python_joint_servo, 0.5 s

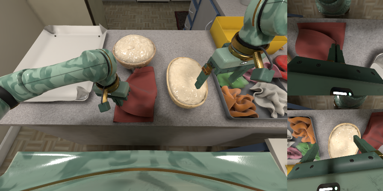R joints 103 60 -93 131 131 -110 95, 355 -233 180, 0 0 -100, -21 98 0, 110. L joints 61 34 -73 125 108 -121 112, 339 98 57, -2 -9 -100, 22 97 -9, 3. Torso joints 379. Base. Head 0 60. Camera 119 0 499, 50 0 -87, 0 -100 0
right.servo_j([1.800, 1.042, -1.620, 2.282, 2.290, -1.919, 1.652])
right.gripper.move(0.110)
left.servo_j([1.069, 0.601, -1.269, 2.176, 1.893, -2.106, 1.961])
left.gripper.move(0.003)
torso.move(0.379)
base.move(0.000, 0.000, 0.000)
head.move(0.002, 1.049)

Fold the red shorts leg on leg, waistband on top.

right.servo_j([1.798, 1.042, -1.620, 2.282, 2.289, -1.918, 1.652])
left.servo_j([0.991, 0.689, -1.238, 2.336, 1.832, -2.042, 2.132])
left.gripper.move(0.000)
